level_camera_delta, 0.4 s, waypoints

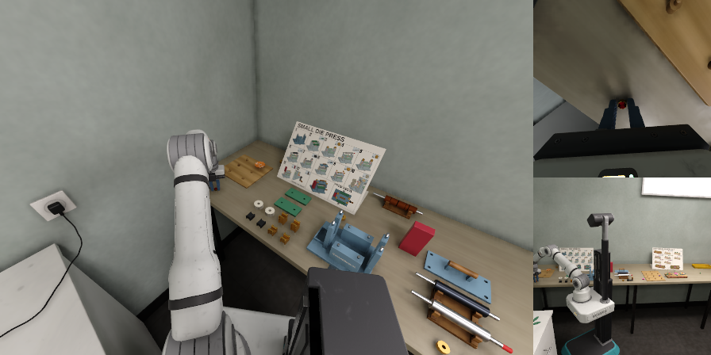R -252 670 741, -1 100 -1, 99 1 16, 19. Base. Head -82 39. Camera 684, 0 63 78, 100 0 0

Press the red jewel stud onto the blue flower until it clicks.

R500493500500500500481
